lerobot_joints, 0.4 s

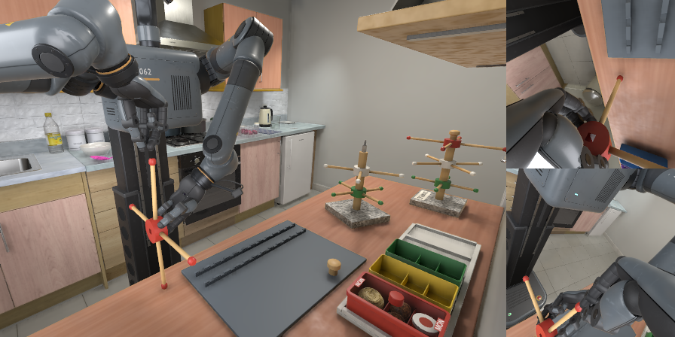R joints 25 84 -21 114 -56 88 100, 370 -213 368, 0 0 -100, -41 91 0, 0, tips 17 40 123, 24 52 125, 6 49 124, -13 40 61. L joints 110 10 -126 90 -134 -27 106, 371 -202 168, 15 -95 -26, 70 -8 71, 46, tips 17 -15 123, 26 -77 125, 6 -77 124, -14 -43 56. Torso joints 832. Base. Camera 872 -457 474, -62 72 -30, 76 65 0
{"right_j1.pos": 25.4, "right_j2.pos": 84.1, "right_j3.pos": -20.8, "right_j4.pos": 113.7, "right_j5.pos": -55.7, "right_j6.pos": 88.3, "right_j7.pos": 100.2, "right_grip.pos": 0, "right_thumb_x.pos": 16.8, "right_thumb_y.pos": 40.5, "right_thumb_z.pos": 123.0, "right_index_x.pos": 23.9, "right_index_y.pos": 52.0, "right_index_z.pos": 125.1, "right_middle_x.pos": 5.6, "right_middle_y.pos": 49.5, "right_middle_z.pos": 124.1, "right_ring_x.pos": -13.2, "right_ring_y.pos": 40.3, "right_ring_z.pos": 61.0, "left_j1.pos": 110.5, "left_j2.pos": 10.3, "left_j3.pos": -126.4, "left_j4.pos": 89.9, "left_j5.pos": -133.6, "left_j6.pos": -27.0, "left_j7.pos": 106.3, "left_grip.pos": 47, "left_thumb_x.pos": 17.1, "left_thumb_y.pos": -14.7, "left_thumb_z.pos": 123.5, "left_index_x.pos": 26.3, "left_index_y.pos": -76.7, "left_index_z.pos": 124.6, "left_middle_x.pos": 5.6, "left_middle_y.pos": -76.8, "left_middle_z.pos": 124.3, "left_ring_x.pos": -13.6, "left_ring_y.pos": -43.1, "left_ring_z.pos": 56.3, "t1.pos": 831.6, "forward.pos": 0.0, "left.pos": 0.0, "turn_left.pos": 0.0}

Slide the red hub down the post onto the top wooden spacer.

{"right_j1.pos": 24.6, "right_j2.pos": 83.5, "right_j3.pos": -21.7, "right_j4.pos": 115.5, "right_j5.pos": -57.0, "right_j6.pos": 86.4, "right_j7.pos": 101.0, "right_grip.pos": 0, "right_thumb_x.pos": 17.4, "right_thumb_y.pos": 42.4, "right_thumb_z.pos": 122.4, "right_index_x.pos": 23.8, "right_index_y.pos": 50.1, "right_index_z.pos": 124.5, "right_middle_x.pos": 5.6, "right_middle_y.pos": 49.3, "right_middle_z.pos": 124.0, "right_ring_x.pos": -13.3, "right_ring_y.pos": 41.1, "right_ring_z.pos": 61.0, "left_j1.pos": 110.5, "left_j2.pos": 10.2, "left_j3.pos": -126.4, "left_j4.pos": 89.9, "left_j5.pos": -133.6, "left_j6.pos": -27.0, "left_j7.pos": 106.4, "left_grip.pos": 32, "left_thumb_x.pos": 22.0, "left_thumb_y.pos": -56.5, "left_thumb_z.pos": 110.0, "left_index_x.pos": 26.3, "left_index_y.pos": -55.8, "left_index_z.pos": 119.5, "left_middle_x.pos": 4.6, "left_middle_y.pos": -55.4, "left_middle_z.pos": 116.7, "left_ring_x.pos": -13.5, "left_ring_y.pos": -43.2, "left_ring_z.pos": 56.2, "t1.pos": 831.5, "forward.pos": 0.0, "left.pos": 0.0, "turn_left.pos": 0.0}
